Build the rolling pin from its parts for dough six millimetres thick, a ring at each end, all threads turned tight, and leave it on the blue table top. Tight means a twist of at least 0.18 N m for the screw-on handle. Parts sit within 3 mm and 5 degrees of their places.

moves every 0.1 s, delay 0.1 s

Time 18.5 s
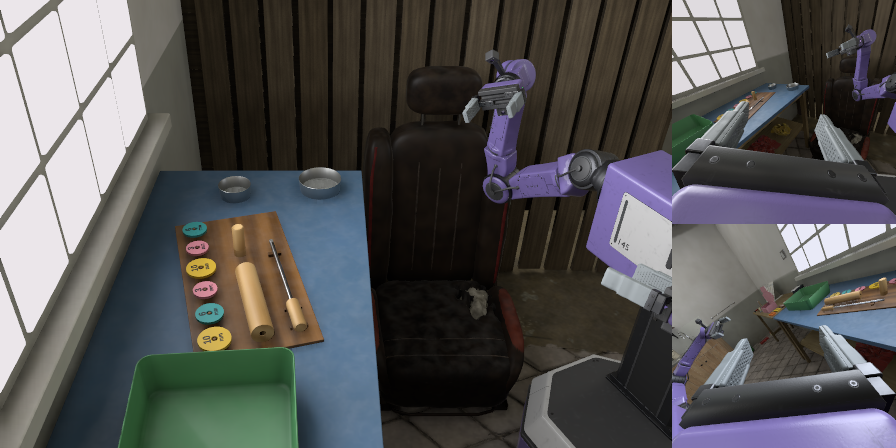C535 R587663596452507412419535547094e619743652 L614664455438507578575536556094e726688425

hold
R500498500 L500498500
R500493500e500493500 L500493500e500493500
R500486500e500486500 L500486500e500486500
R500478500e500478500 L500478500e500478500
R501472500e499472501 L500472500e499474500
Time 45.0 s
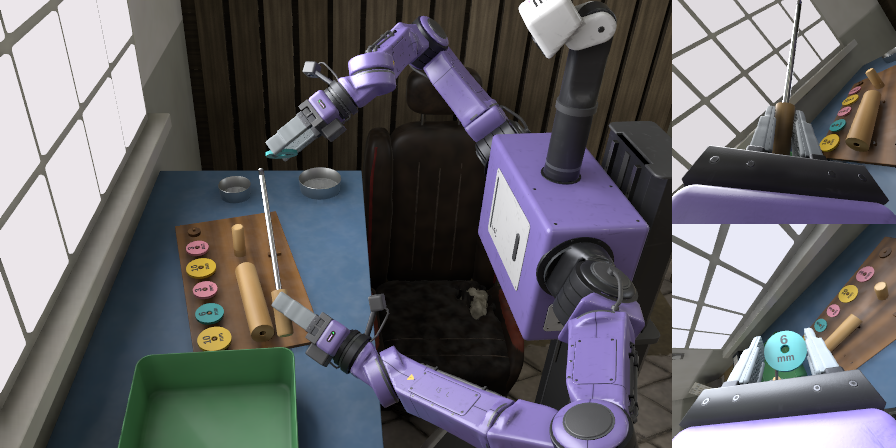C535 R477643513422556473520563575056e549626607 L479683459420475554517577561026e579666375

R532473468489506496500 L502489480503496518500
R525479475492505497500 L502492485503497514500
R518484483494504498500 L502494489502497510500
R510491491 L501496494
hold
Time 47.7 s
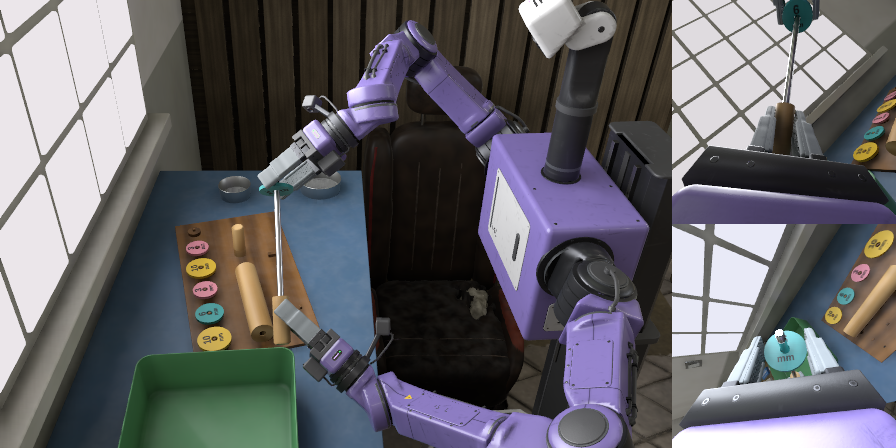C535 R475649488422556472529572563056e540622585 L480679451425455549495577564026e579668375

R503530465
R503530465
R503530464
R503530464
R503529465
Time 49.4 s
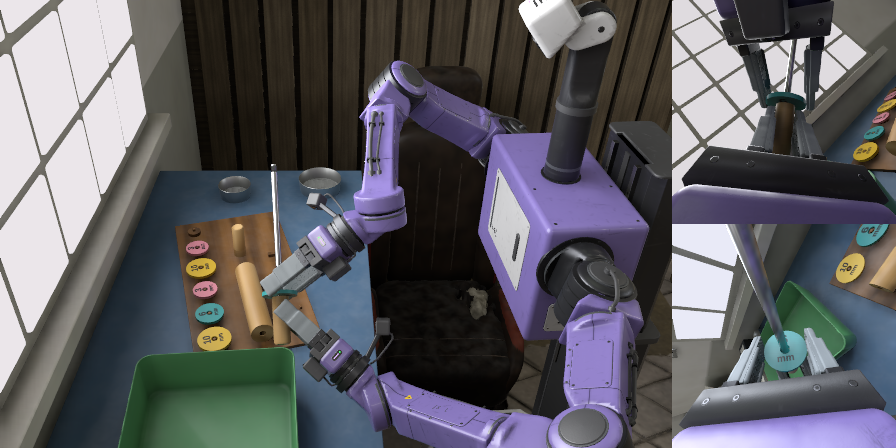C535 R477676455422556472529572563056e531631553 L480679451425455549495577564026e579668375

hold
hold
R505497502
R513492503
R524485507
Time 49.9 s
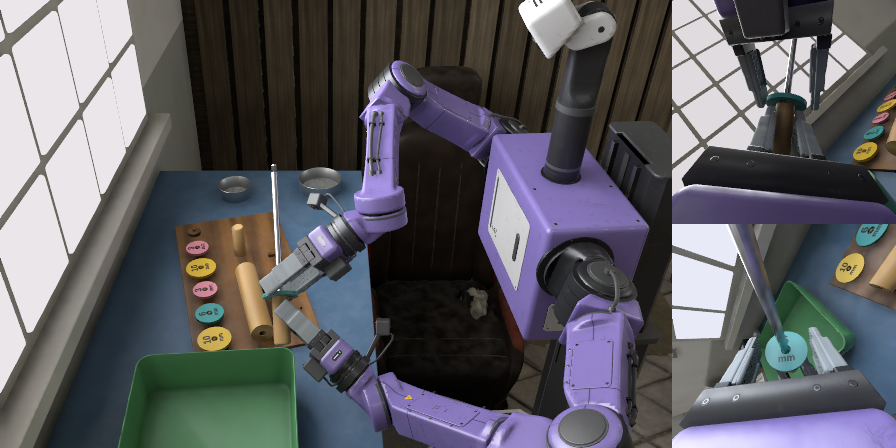C535 R478676456422556472529572563068e531631553 L480679451425455549496577564026e579668375

R534479510500498501500e513479514
R532482516502492503500
R521494523505482507500
R506508529508474511500
R495518532509469512500
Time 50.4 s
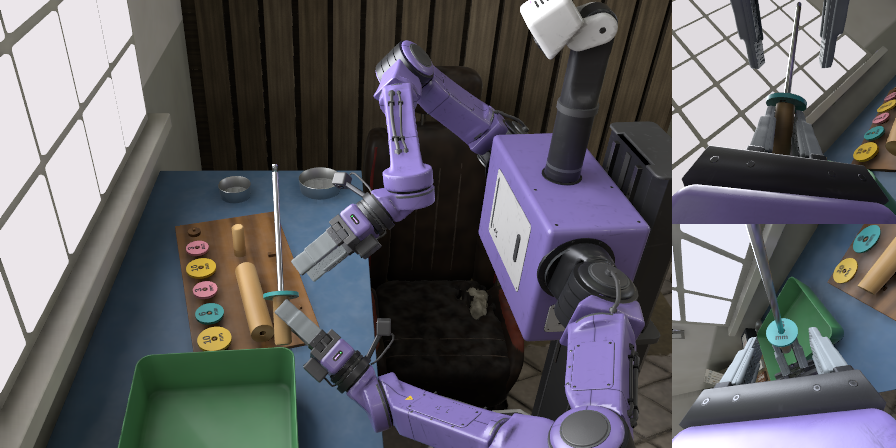C535 R489670462423553464516571569068e535624562 L480679450425455549495577564026e579668375

R492521532509468513500
R491521531509467513500
R491521530509467513500
R490522530509468513500
R488523530509468512500e513510540
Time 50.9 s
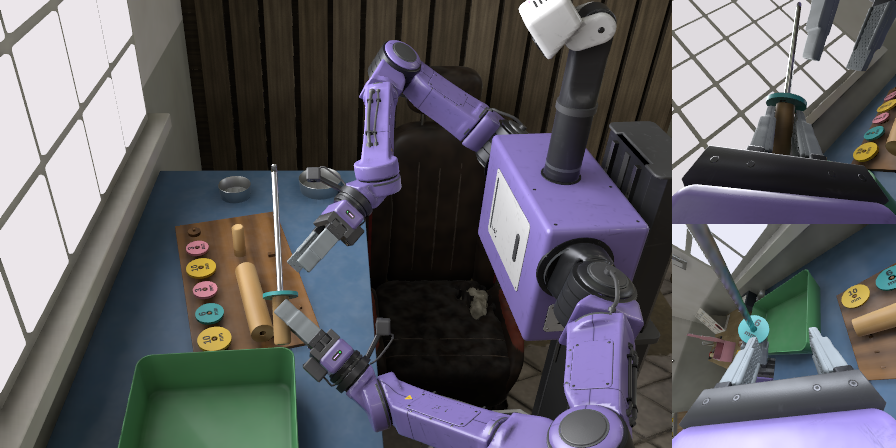C535 R486679476439546436466559574068e532633590 L480679451425455549496577564026e579668375

R487524530509468512500e518489522
R485521529508468513500
R483518529507470513500e522450473
R480516530507470513500
R478519532509470513500
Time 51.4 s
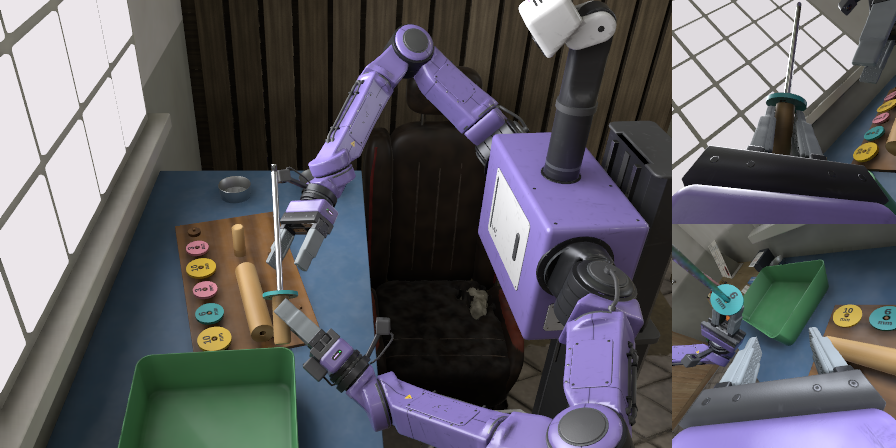C535 R479688489465545418425539553068e540627597 L480679451425455549495577564026e579668375

R477523533510468513500
R475525534510468513500
R475526534509467513500
R474525534509468513500
R474525533509469512500
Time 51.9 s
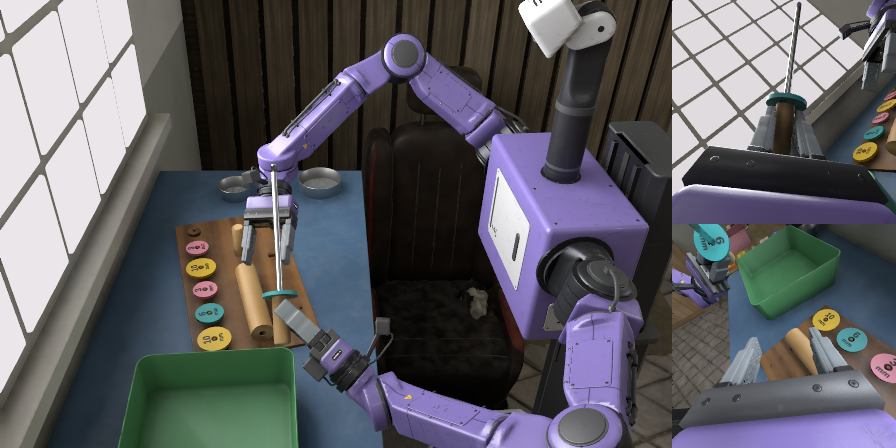C535 R467698503497553415402516514068e535627586 L480679451425455549496577564026e579668375

R475522531508472511500
R479519527507476510500
R484514521506482508500
R489509514504487506500
R495504507
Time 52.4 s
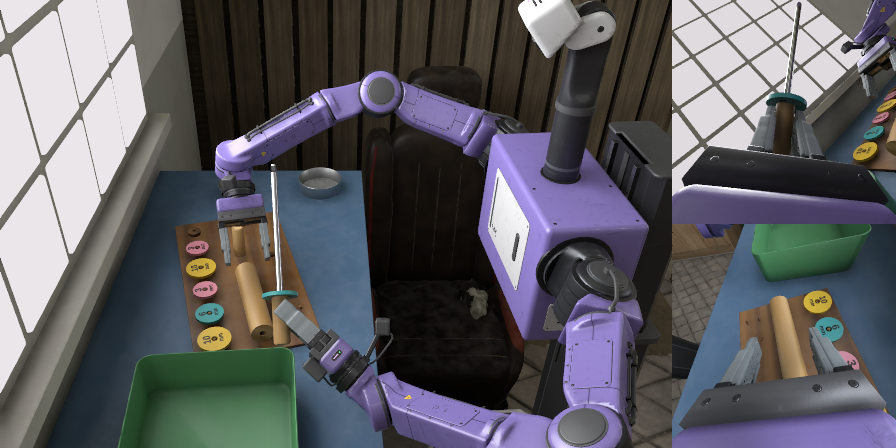C535 R458707516518563425403502478068e524644579 L480679451425455549496577564026e579668375

hold
hold
hold
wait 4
R501506498500499500496
R503514495
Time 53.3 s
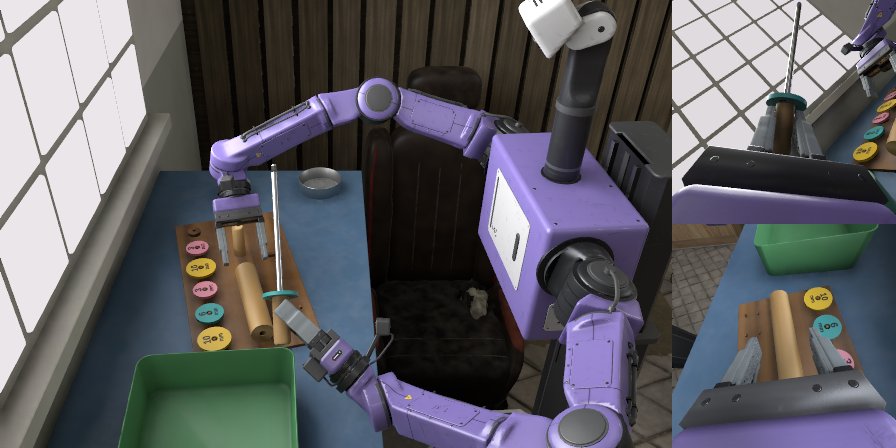C535 R457708517520564426404500474068e523647577 L480679451425455549495577564026e579668375

R505524492
R505529490500499500500
R505531490
R504529489500499501500
R504524491
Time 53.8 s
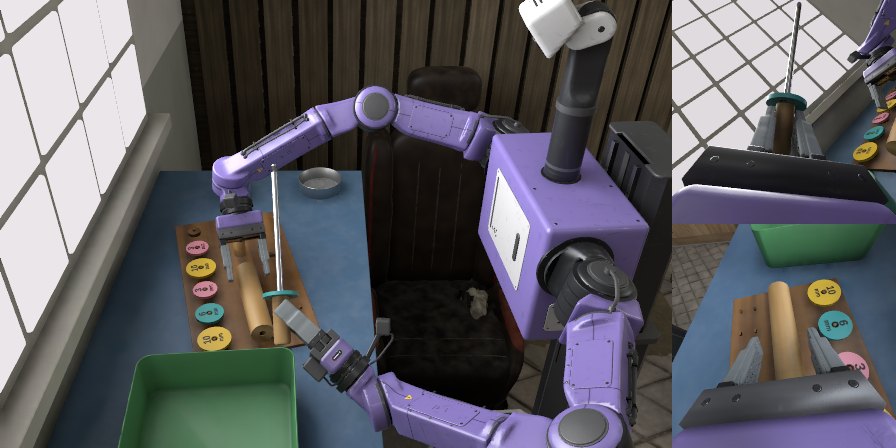C535 R458718513522564427404500472064e522651575 L480679451425455549496577564026e579668375

R503518493
hold
hold
R500500500
hold
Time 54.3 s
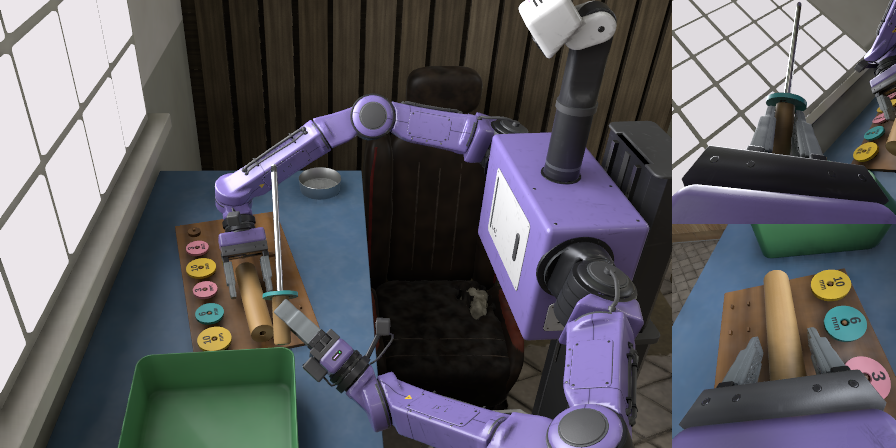C535 R459725511521565427404500472064e521655573 L480679451425455549495577564026e579668375

hold
R500500500500500500460
R500500500500500500460
R500500500500500500460
R500500500500500500490
R500500500500500500490
R500500500500500500490e500497494
Re500496490
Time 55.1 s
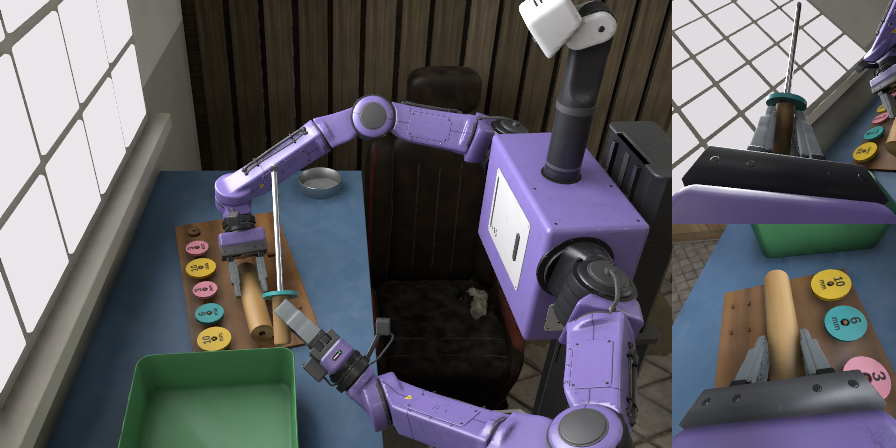C535 R459725511521565427404500472044e521655573 L480679451425455549495577564026e579668375

R500496500
R500488500
R498476498499501502500
R494466494496502505500
R487460489493503509500
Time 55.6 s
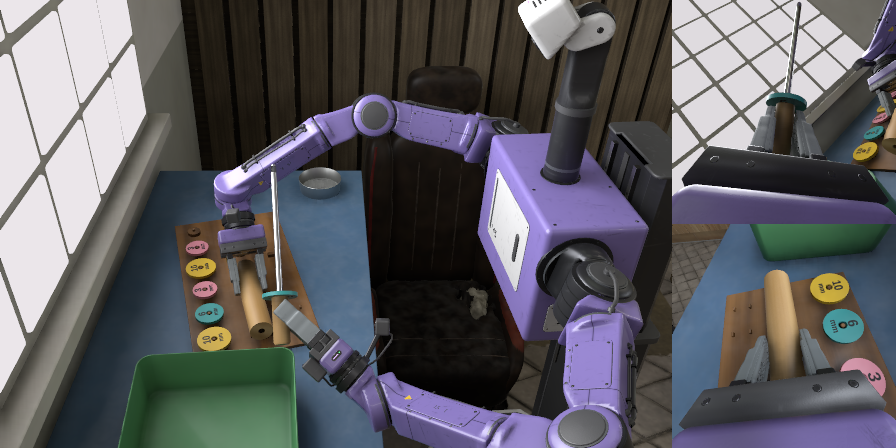C535 R459722510521565427404500472044e521651571 L480679451425455549496577564026e579668375

R481461483490504513500
R477464479488506516500
R475465478486507517500
R475464479486508518500
R474462481487508518500
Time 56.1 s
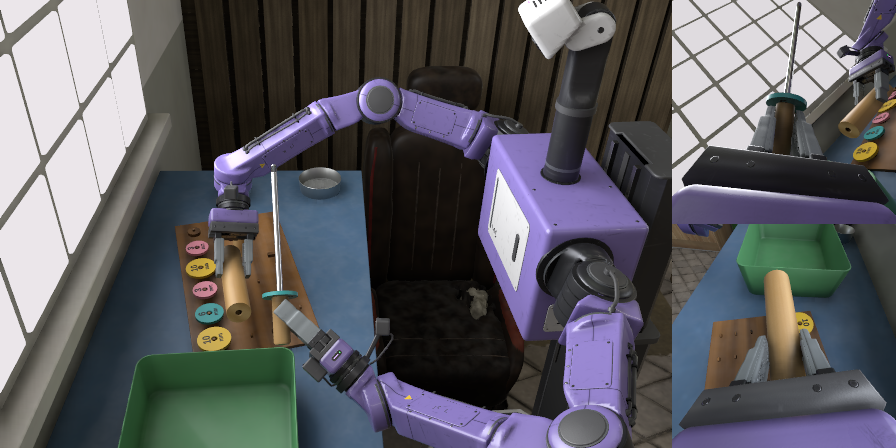C535 R451706503504556417405478480044e523645573 L480679451425455549496577564026e579668375

R475461482489509518500
R474460484490509518500
R474459487491510519500
R475457490491511519500
R475455493492512519500
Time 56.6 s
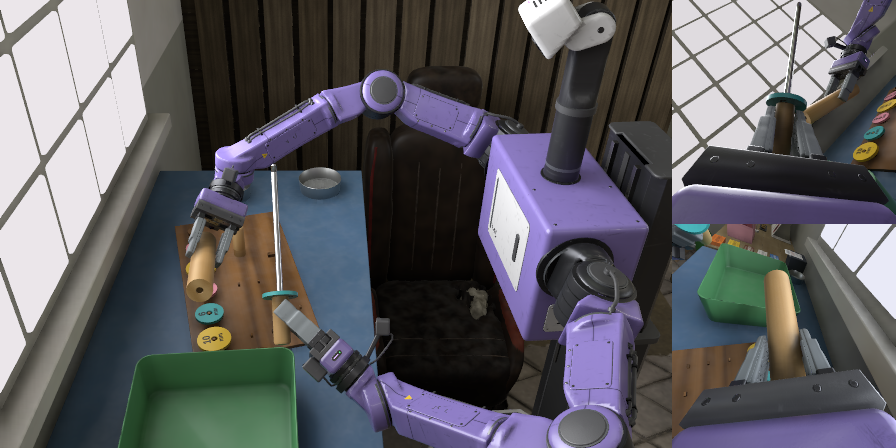C535 R439689495479539410413450499044e525642575 L480679451425455549496577564026e579668375

R475454496493513518500
R476453499495514518500
R477453501496515517500
R479452505498516516500
R480452508499517515500
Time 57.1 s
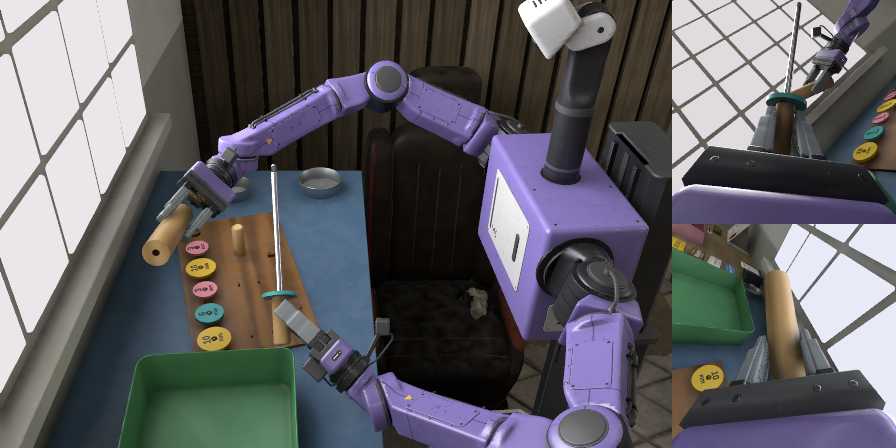C535 R428669493453521414432429520044e526639579 L480679451425455549496577564026e579668375

R483451512501518515500
R485452515503518513500
R489453518506519511500
R493454521508519509500
R500456522511518507500e515475504
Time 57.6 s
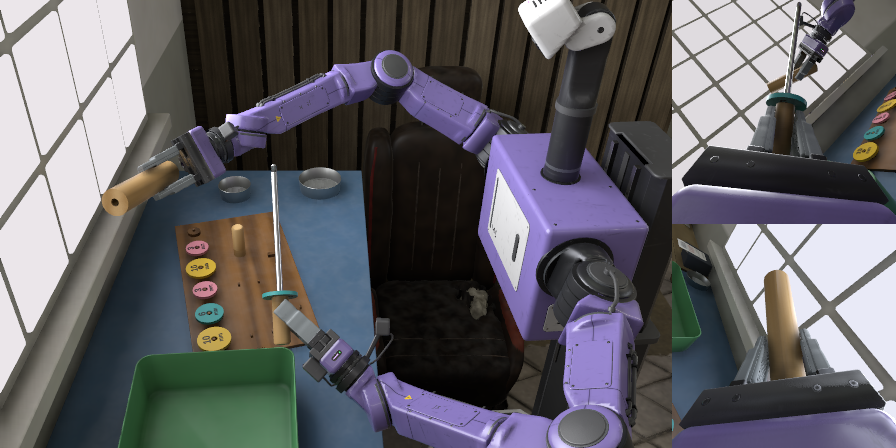C535 R420648498428510431456416533044e529635583 L480679451425455549496577564026e579668375

R506458524513517504500e525460493
R512462524515515500500e534450485
R518468524516512498500e534457488
R522472522516509496500
R529477521517505493500
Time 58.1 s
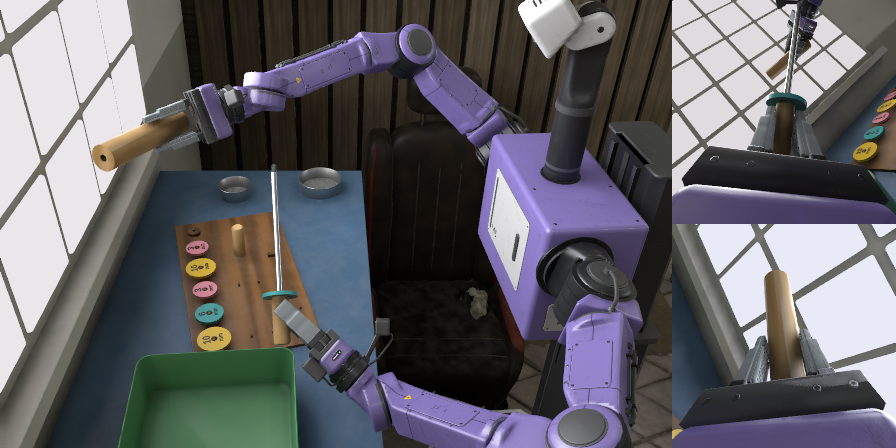C535 R423631508413518454468408524044e540619581 L480679451425455549495577564026e579668375

R536480519518502491500
R544481516519497489500
R549483513519494489500
R552484510518491489500
R553487509517489490500
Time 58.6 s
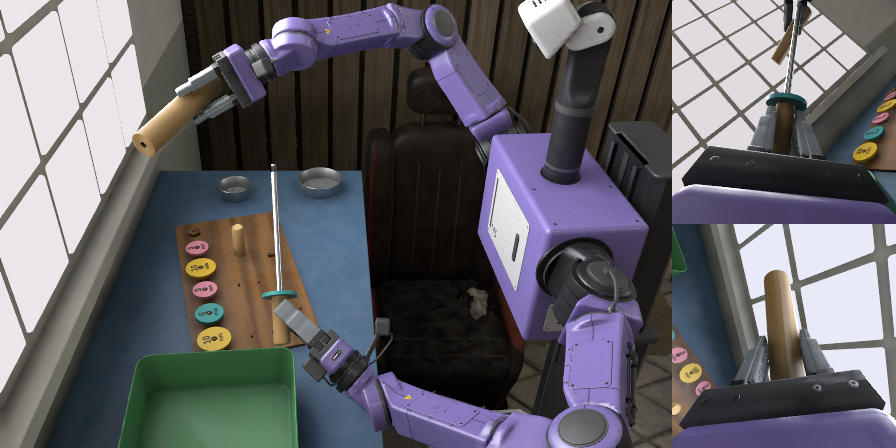C535 R439622516416541464457410499044e550613588 L480679451425455549495577564026e579668375

R554488509516488490500
R555490509515486491500e523493515
R557490508514484491500e521495515
R557490508514483492500e514500518
R556490508513483492500e507506519
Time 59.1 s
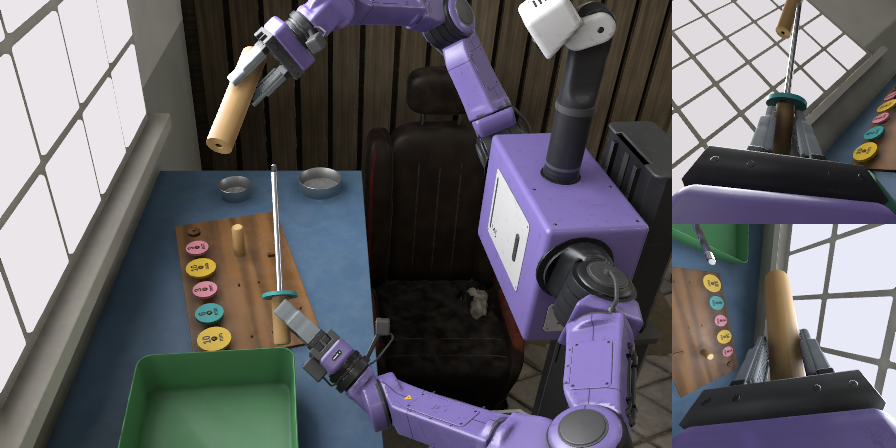C535 R463617520431561462448421467044e560610595 L480679451425455549495577564026e579668375

R550493507512483492500e500509517
R528499505509486494500e492510508
R503506502506490495500e485507499
R483509500503495497500
R478509498
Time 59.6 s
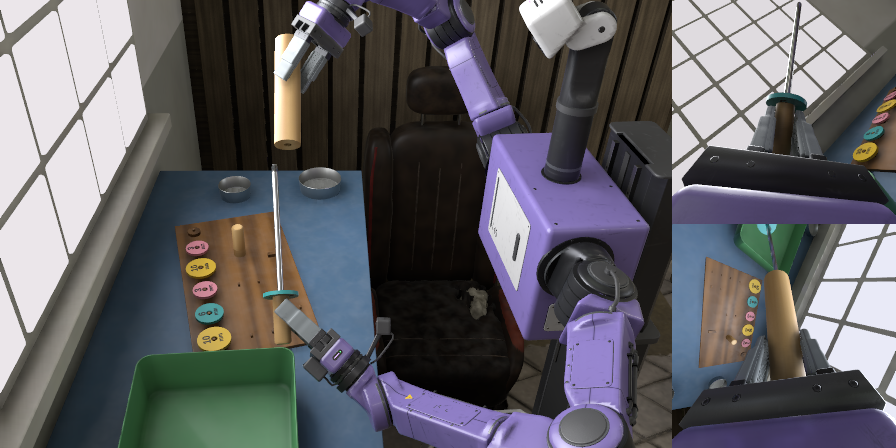C535 R481615523447574459451434443044e560613601 L480679451425455549495577564026e579668375

R485506499
R494502500500500501500
hold
hold
hold
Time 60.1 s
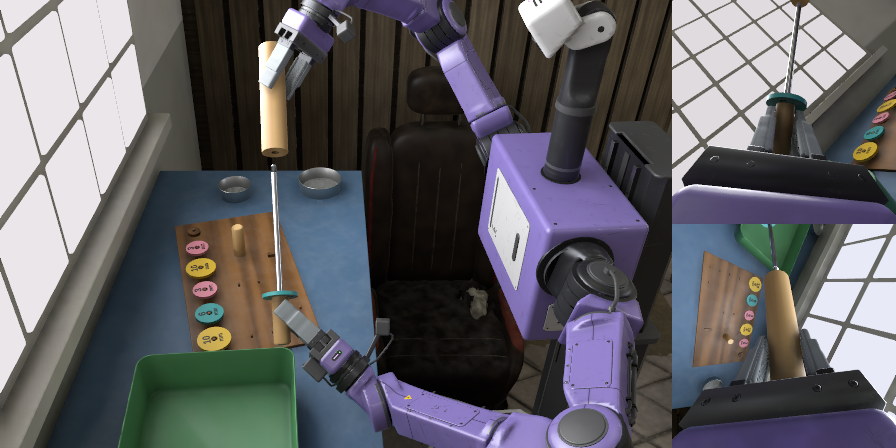C535 R475618523449576459451435441044e556614598 L480679451425455549495577564026e579668375

hold
hold
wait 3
R499502497
R497505494499499500500
R497507492
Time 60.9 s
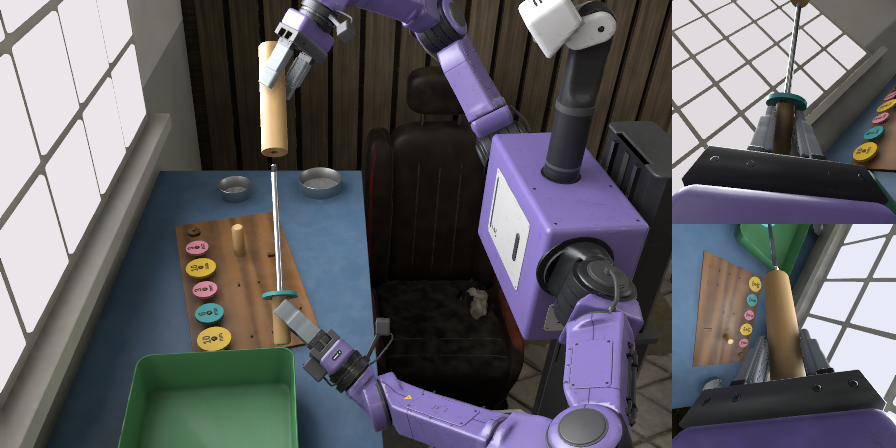C535 R475618523449576459451435441044e556614598 L480679451425455549496577564026e579668375

R499507492499499499500
R501506492
R502505492
R502506491
R501509489
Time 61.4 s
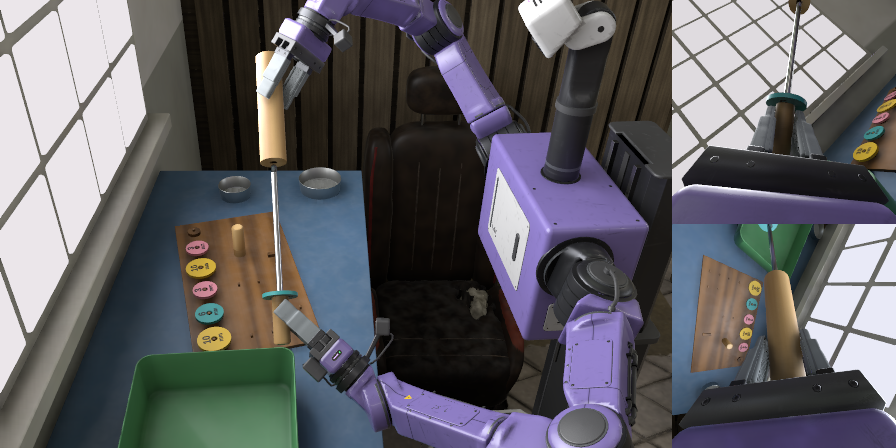C535 R474621519450576458451435441044e554614597 L480679451425455549495577564026e579668375

R502513484
R502517479
R503521474
R504524470
R504526468
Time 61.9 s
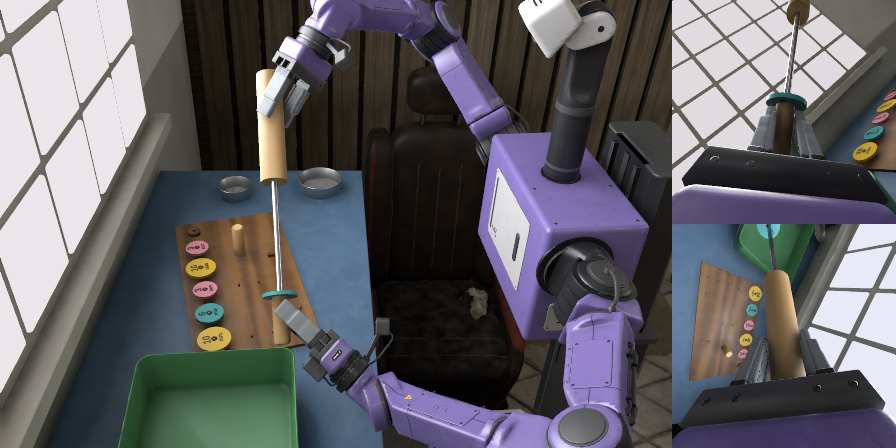C535 R474628511450576458451435441044e552615595 L480679451425455549495577564026e579668375

R504527467
R504527467
R504528466
R504527466
R504527466
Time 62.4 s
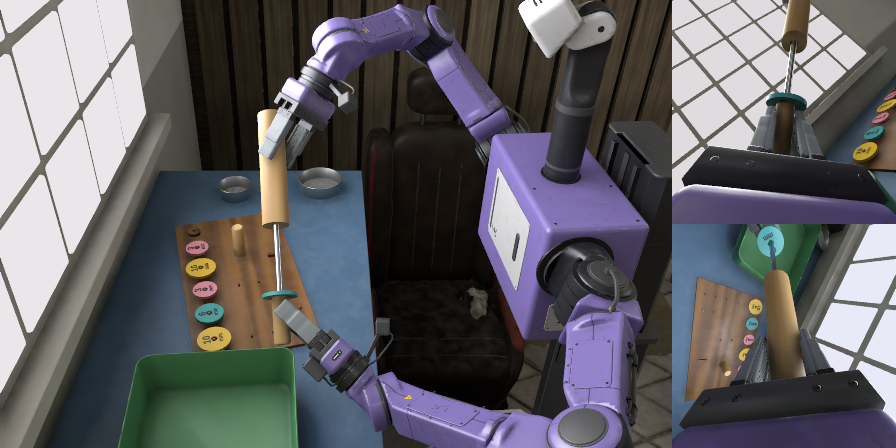C535 R476640496450576458451435441044e548615589 L480679451425455549495577564026e579668375

R504527467
R504525469
R503522473e495499479
R503518478e497499481
R502514483500500501500e497500485
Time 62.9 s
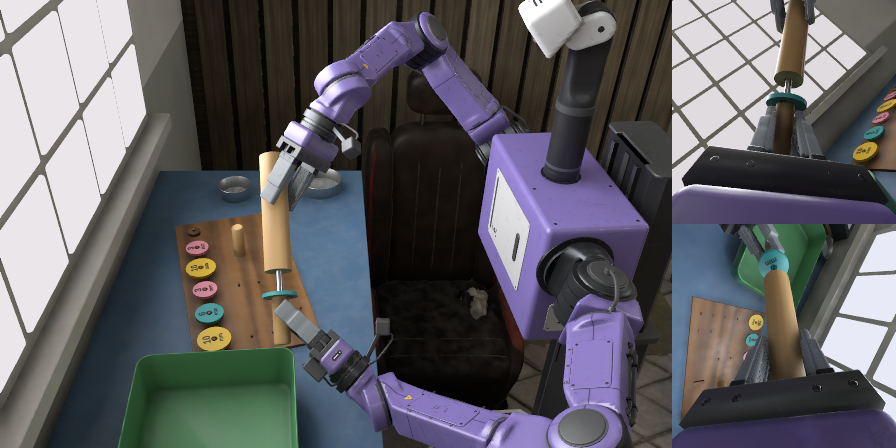C535 R477652482450576458451435441044e544615579 L480679451425455549496577564026e579668375

R502509488
R502505493
hold
R501500500
hold
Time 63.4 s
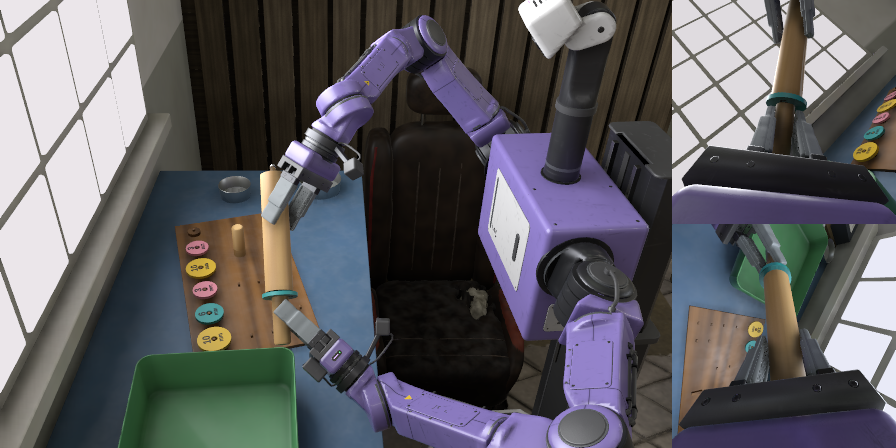C535 R478657477450576458452435441044e543615575 L480679451425455549495577564026e579668375

hold
R500499501500500500524
hold
hold
R501500500 L501498500501500501500
R505497499
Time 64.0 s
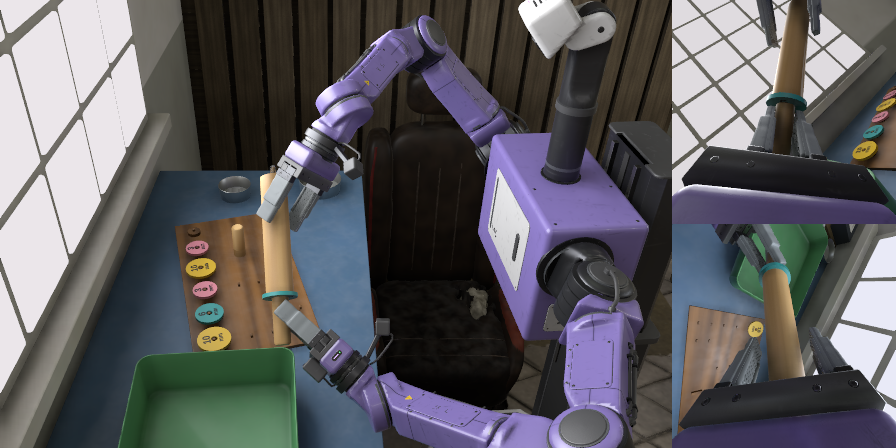C535 R478657477450576458452435441068e543615575 L480679451425456549496577563026e580668375

R513492499
R525486499499501499500 L500498500
R537482500497502498500
R540494506492507493500
R532519516485513487500
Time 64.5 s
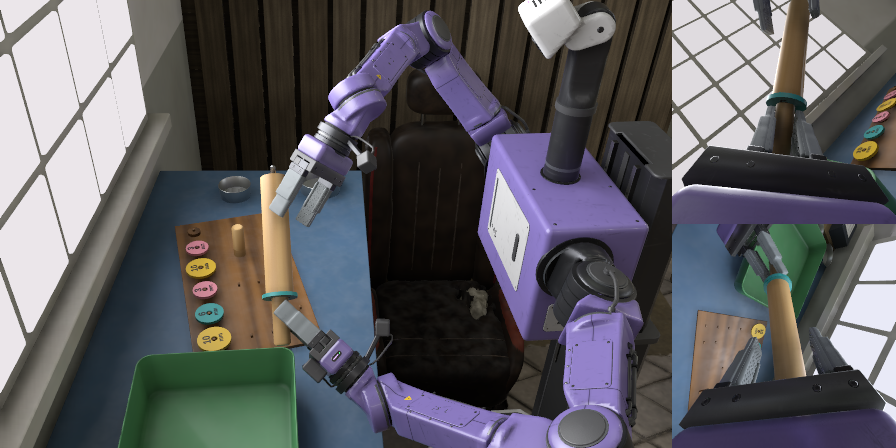C535 R485653476450576458450435443068e546613577 L480679451425455549495577563026e579668375

R519543525479518482500
R509557530476520480500e497519544
R500559530475521480500
R491557528476520480500
R479554525477520481500
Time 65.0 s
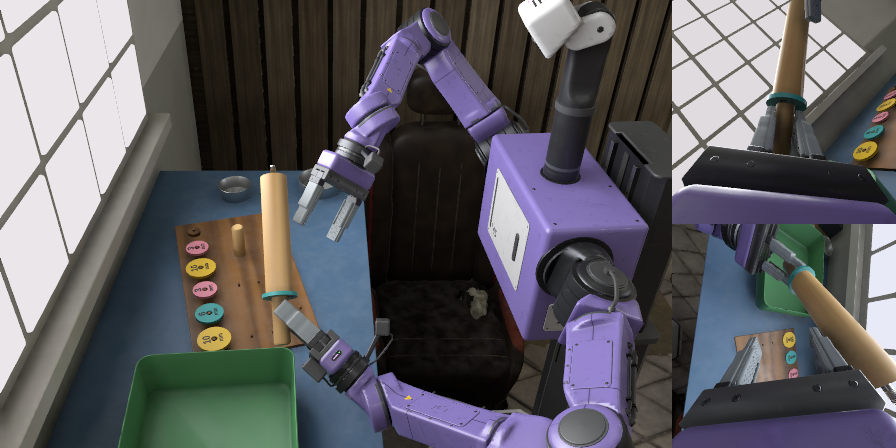C535 R493669486456573447425438478068e547618593 L480679451425455549495577563026e579668375

R468551523478518482500
R459547521480517483500
R453543519482515485500
R449539518484514486500
R446537516485514488500
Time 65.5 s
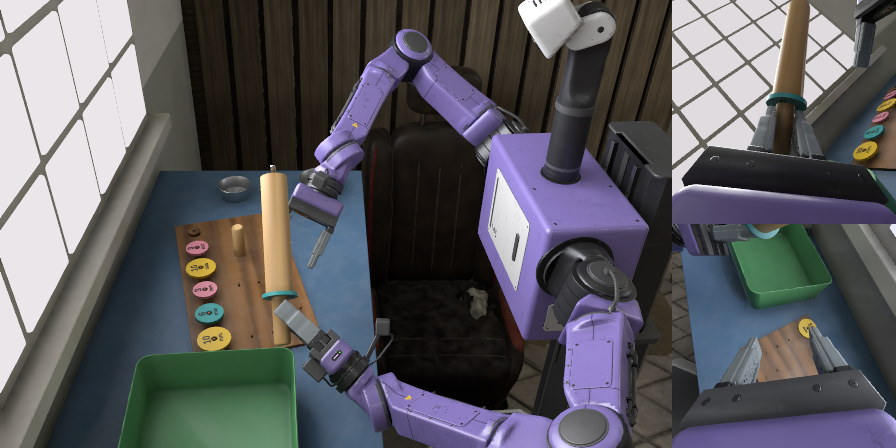C535 R479691496459565436410461518068e539633603 L480679451425455549495577563026e580668375

R444534515485513488500
R443533514485513489500
R445531514486512489500
R450529513487511491500
R459523510489509492500
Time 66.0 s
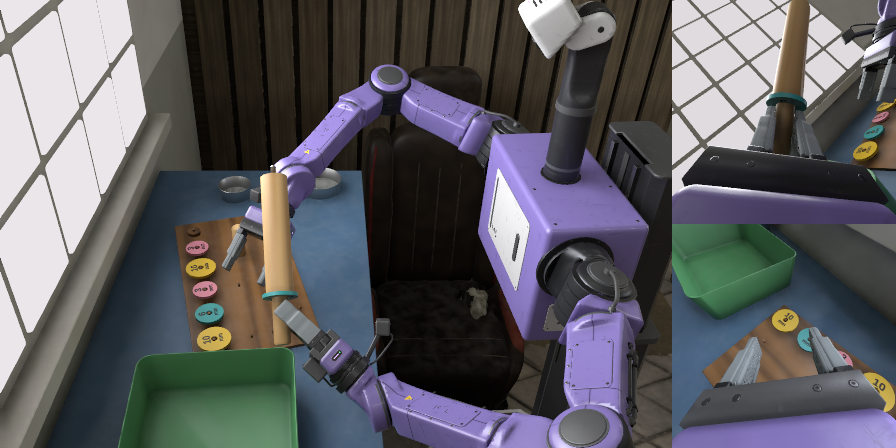C535 R455707502458558430410486542068e530654603 L480679451425455549495577563026e580668375

R469517507492507494500
R480510505494505496500
R490504502
hold
hold
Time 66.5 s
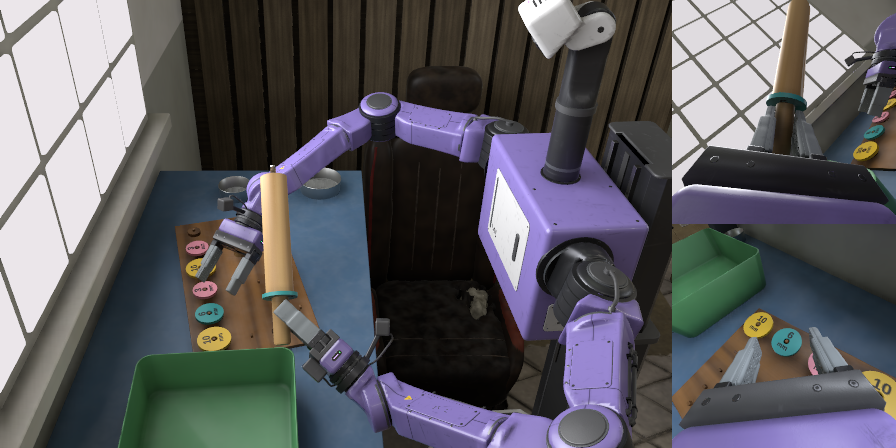C535 R441715506456554428415500552068e527667600 L480679451425455549495577563026e579668375

hold
hold
hold
hold
hold
R501499500
hold
hold
R500499500
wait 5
